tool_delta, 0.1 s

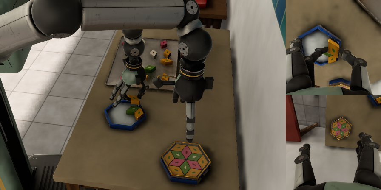R 123 649 664, 0 100 0, -3 0 100, 126, tips 0 -75 145, 23 74 147, 0 74 147, -23 74 147. L -32 876 1006, -1 100 0, 94 1 35, 27, tips 0 24 145, 23 -85 142, 0 -21 147, -23 -88 141. Base. Camera 1741, 0 65 76, 100 0 0

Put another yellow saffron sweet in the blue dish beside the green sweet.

R500500500 L500499505500500500485t500494498i500500500m500510497r500496497 B500500500
